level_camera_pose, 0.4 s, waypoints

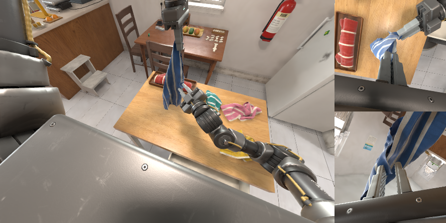R 75 396 386, -39 11 91, -61 71 -35, 19. L 48 226 441, 19 98 -8, -37 0 -93, 2. Base. Camera 1519, 0 84 54, 100 0 0
R519599346461511591439571465019 L512557360519598492463500407002 B500500500

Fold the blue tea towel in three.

R518599348461511591439571465019 L512556360519598492463500407002
